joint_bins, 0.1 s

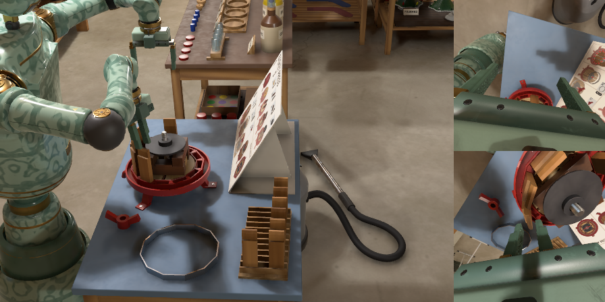R joints 96 33 -88 127 124 -124 -7, 388 -124 999, 16 -12 -98, 60 80 0, 24. L joints 98 57 -78 122 -127 125 105, 407 243 1056, 0 0 -100, 99 -11 0, 110. Torso joints 321. Base. Camera 602 -1648 1915, 1 85 -53, 100 -4 -4

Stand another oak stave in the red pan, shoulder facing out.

124 137 132 125 126 127 114 55 128 128 128 128 128 128 128 255 128 128 128 128
